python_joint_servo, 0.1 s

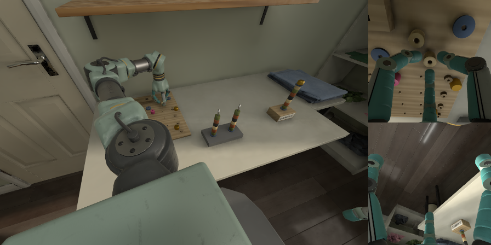R joints 116 18 -102 100 -96 99 138, 450 -34 227, 0 0 -100, 0 100 0, 142, tips 0 -82 147, 71 41 147, -71 41 147. L joints 97 106 -106 74 -118 96 -31, 192 745 37, 0 0 -100, 87 49 0, 29, tips 0 22 147, 20 -11 147, -20 -11 146. Torso joints 252. Base. Head 67 46. Camera 55 78 549, 27 64 -72, 92 -38 0
right.servo_j([2.028, 0.314, -1.786, 1.749, -1.682, 1.727, 2.401])
right.gripper.move(0.142)
right.move_thumb(0.000, -0.082, 0.147)
right.move_index(0.071, 0.041, 0.147)
right.move_middle(-0.071, 0.041, 0.147)
left.servo_j([1.695, 1.848, -1.849, 1.300, -2.068, 1.683, -0.541])
left.gripper.move(0.029)
left.move_thumb(0.000, 0.022, 0.147)
left.move_index(0.020, -0.011, 0.147)
left.move_middle(-0.020, -0.011, 0.146)
torso.move(0.252)
base.move(0.000, 0.000, 0.000)
head.move(1.177, 0.799)

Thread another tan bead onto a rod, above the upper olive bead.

left.servo_j([1.701, 1.846, -1.876, 1.298, -2.050, 1.654, -0.529])
left.move_thumb(0.000, 0.022, 0.146)
left.move_index(0.019, -0.011, 0.147)
head.move(1.175, 0.799)
